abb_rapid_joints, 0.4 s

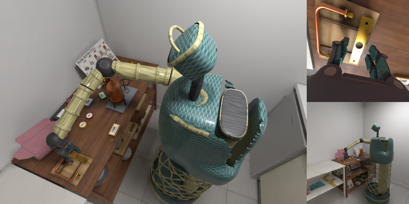R joints 101 -10 62 77 -70 -65 -99, 685 322 72, -1 0 -100, -3 -100 0, 58. Torso joints 669. Base. Camera 52 490 1091, 23 -58 -78, -94 -35 -1
MoveAbsJ [101.2,-9.7,62.3,76.6,-70.3,-65.0,-99.4], vmax, fine, tool0;
g_MoveTo 57.6;
Set_torso [669.1];
Set_base [0.0,0.0,0.0];

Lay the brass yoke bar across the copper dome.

MoveAbsJ [100.4,-9.9,61.4,76.4,-70.6,-64.0,-99.4], vmax, fine, tool0;
Set_base [0.1,0.0,0.0];
